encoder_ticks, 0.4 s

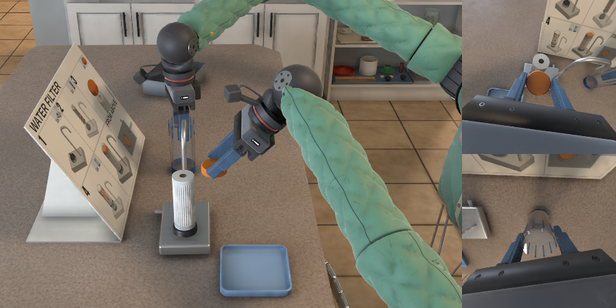R joints 117 28 -110 92 -67 83 44, 819 -61 113, 0 0 -100, 24 -97 0, 58. L joints 93 53 -70 124 -116 90 64, 743 205 186, 68 -4 -73, -6 -100 0, 47. Torso joints 528. Camera 749 1159 781, -3 -86 -52, -100 3 1
3381,2367,795,3091,1290,2993,2553,58,3104,2655,1252,3463,724,3067,2774,47,528

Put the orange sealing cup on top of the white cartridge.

3381,2367,795,3092,1290,2992,2553,49,3100,2652,1250,3456,717,3063,2771,38,528
